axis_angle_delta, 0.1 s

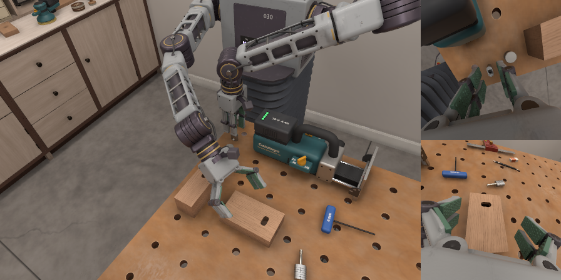R 720 280 78, 19 75 -63, 97 -25 0, 112. L 474 103 70, 0 0 -100, 100 -7 0, 34. Camera 1087 494 741, -55 -45 -71, -55 83 -9

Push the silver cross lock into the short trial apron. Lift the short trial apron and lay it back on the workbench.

right position: 0.0 0.6 -0.8; rotation: -0.39 -0.72 0.57 1.4
left position: -0.1 -0.1 -0.6; gripper: 2.8
